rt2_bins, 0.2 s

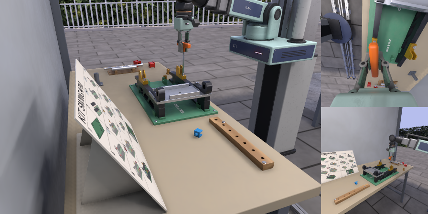R 566 126 1014, 0 -1 -100, 99 17 0, 16. Base. Camera 1015 1127 1237, -28 -86 -43, -95 33 -3

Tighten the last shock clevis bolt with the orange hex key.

0 128 128 127 128 128 210 254 128 128 128
